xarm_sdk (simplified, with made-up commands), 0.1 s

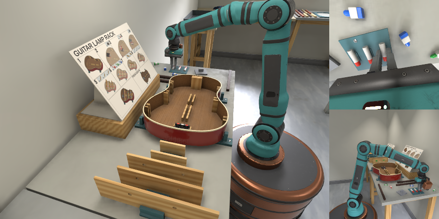R 573 -421 9, 0 -1 -100, 95 -31 0, 13. Camera 635 788 549, 0 -80 -60, -100 1 -2
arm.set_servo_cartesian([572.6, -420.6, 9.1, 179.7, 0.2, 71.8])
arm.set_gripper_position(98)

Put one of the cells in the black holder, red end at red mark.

arm.set_servo_cartesian([572.9, -420.1, 15.6, 179.8, 0.2, 71.8])
arm.set_gripper_position(62)
